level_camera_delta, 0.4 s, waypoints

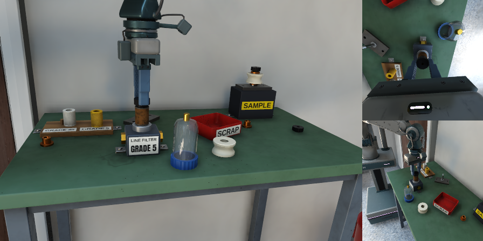R -77 143 577, 0 100 0, 35 0 -94, 32. Camera 266, 1 32 95, 100 -5 0

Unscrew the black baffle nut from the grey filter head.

R500500500500500500491
